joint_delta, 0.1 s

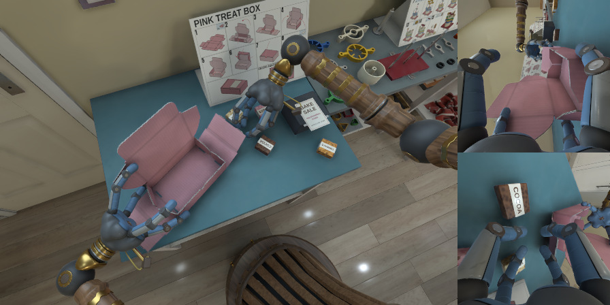R joints 71 34 -75 87 76 -94 -41, 605 -271 53, -5 69 -72, 67 56 49, 46, tips 0 -33 179, 32 0 179, 0 33 179, -33 0 179. L joints 34 11 -25 74 97 -96 -50, 617 83 119, 7 -100 5, -71 -8 -70, 195, tips 0 115 176, 100 0 180, 0 -100 179, -115 -2 176. Torso joints 462. Base. Camera 388 53 763, 26 -28 -93, -71 -71 2

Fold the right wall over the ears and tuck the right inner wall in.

R496496505491511500493501t500499500i501500500m500500500r500500500 L500500500499500500499498t500499501i500500500m500500500r502502501
